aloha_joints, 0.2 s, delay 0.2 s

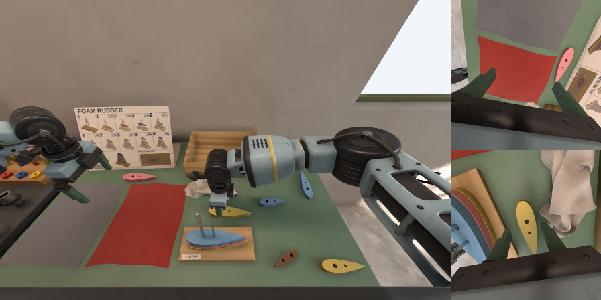R joints 105 9 -106 94 85 -74 0, 422 18 74, -1 0 -100, 100 -7 -1, 57. L joints 126 72 -110 110 -86 84 -54, 434 402 195, 1 -1 -100, 100 0 1, 110. Torso joints 464. Base. Head 0 43. Camera 159 0 587, 73 0 -68, 0 -100 0
[2.199, 1.261, -1.921, 1.914, -1.509, 1.467, -0.935, 1.00, 1.825, 0.153, -1.841, 1.634, 1.479, -1.294, 0.004, 0.52, 0.464, 0.000, 0.000, 0.000, -0.001, 0.752]

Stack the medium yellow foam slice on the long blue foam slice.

[2.198, 1.261, -1.921, 1.913, -1.509, 1.467, -0.935, 1.00, 1.806, 0.150, -1.852, 1.625, 1.461, -1.280, 0.004, 0.52, 0.464, 0.000, 0.000, 0.000, -0.001, 0.749]
